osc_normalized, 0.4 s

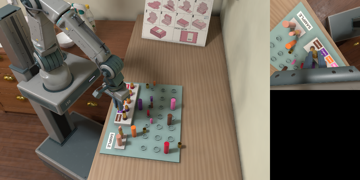R 482 -40 118, 1 0 -100, -98 18 -1, 14. Camera 927 -548 912, -39 57 -72, 86 51 -6

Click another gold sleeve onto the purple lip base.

[-0.018, 0.296, -0.127, -0.008, -0.003, -0.541, 1.00]
